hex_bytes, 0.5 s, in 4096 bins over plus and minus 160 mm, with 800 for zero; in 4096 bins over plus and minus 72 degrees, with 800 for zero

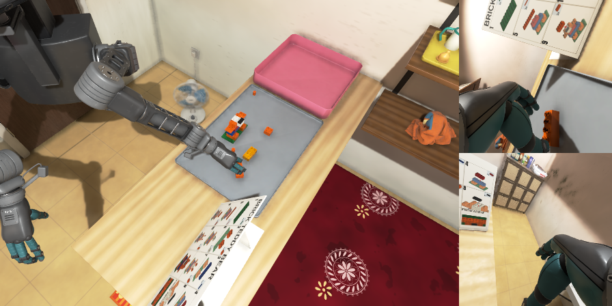R -470 770 220, 0 100 0, 21 0 -98, 96, tips 15 -12 123, 21 106 124, 4 106 125, -13 107 122. L 75 943 564, 52 82 24, -65 20 73, 56, tips 15 -11 124, 24 -82 125, 6 -81 125, -10 -40 66. Base. Camera 1781, 5 83 55, 100 -5 0

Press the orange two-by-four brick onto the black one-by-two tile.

80080080080080080000080080080080080080080080080080080080077679C80A64899F4D676A8057F57FF7FD7FE7FD7FF7FA808800800807800800800
